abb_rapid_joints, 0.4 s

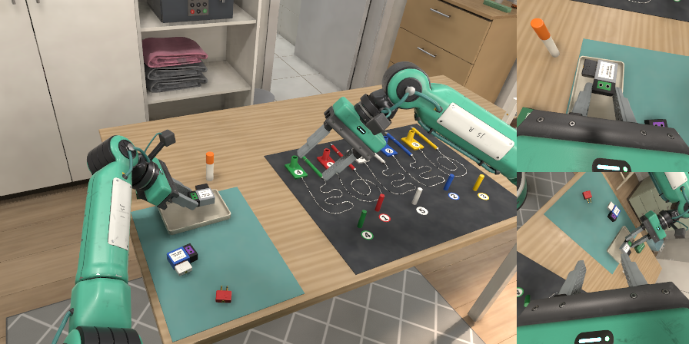R joints 73 30 -60 93 -89 77 -97, 620 -25 1032, 9 61 -79, 37 71 60, 58. L joints 52 19 -21 58 -109 89 -70, 754 200 863, 14 -69 -71, -99 -16 -4, 34. Torso joints 585. Camera 58 292 1493, 74 -27 -62, -28 -96 8
T_ROB_R: MoveAbsJ [73.0,29.5,-59.5,93.4,-88.9,77.1,-97.4], vmax, fine, tool0;
T_ROB_R: g_MoveTo 58.2;
T_ROB_L: MoveAbsJ [51.5,19.4,-21.3,58.2,-108.7,88.7,-69.8], vmax, fine, tool0;
T_ROB_L: g_MoveTo 34.4;
Set_torso [584.9];

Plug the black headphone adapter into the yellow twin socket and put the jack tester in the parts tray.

T_ROB_R: MoveAbsJ [72.9,29.6,-59.5,93.5,-88.8,77.1,-97.4], vmax, fine, tool0;
T_ROB_L: MoveAbsJ [52.2,18.8,-20.9,55.0,-108.6,88.2,-69.5], vmax, fine, tool0;
T_ROB_L: g_MoveTo 24.3;
